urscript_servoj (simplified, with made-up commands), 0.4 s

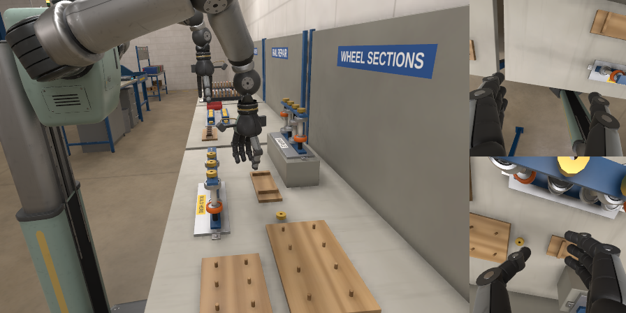R joints 109 21 -122 104 -62 12 67, 506 -100 164, 0 0 -100, -25 97 0, 57, tips 0 -36 144, 23 34 147, 0 38 147, -23 34 147. L joints 147 57 -140 126 -75 23 -121, 425 331 301, 0 0 -100, 0 -100 0, 126, tips 0 76 145, 23 -74 147, 0 -74 147, -23 -74 147. Torso joints 847. Base. Camera 332 -915 488, 15 93 -35, 98 -17 -5
right: servoj([1.9088, 0.3594, -2.1251, 1.8137, -1.0830, 0.2050, 1.1679])
right: rq_move(140)
right: set_thumb([0.000, -0.036, 0.144])
right: set_index([0.023, 0.034, 0.147])
right: set_middle([0.000, 0.038, 0.147])
right: set_ring([-0.023, 0.034, 0.147])
left: servoj([2.5647, 0.9918, -2.4442, 2.1909, -1.3039, 0.3947, -2.1140])
left: rq_move(0)
left: set_thumb([0.000, 0.076, 0.145])
left: set_index([0.023, -0.074, 0.147])
left: set_middle([0.000, -0.074, 0.147])
left: set_ring([-0.023, -0.074, 0.147])
set_torso([0.847])
set_base([0.000, 0.000, 0.0000])

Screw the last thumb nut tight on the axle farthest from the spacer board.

right: servoj([1.7928, 0.3903, -2.2293, 1.5935, -0.9933, 0.1884, 0.3493])
right: rq_move(145)
right: set_thumb([0.000, -0.037, 0.144])
right: set_index([0.023, 0.035, 0.146])
right: set_middle([0.000, 0.035, 0.147])
right: set_ring([-0.023, 0.035, 0.147])
left: servoj([2.5635, 0.9912, -2.4443, 2.1909, -1.3029, 0.3938, -2.1131])
set_base([0.000, 0.000, -0.0005])
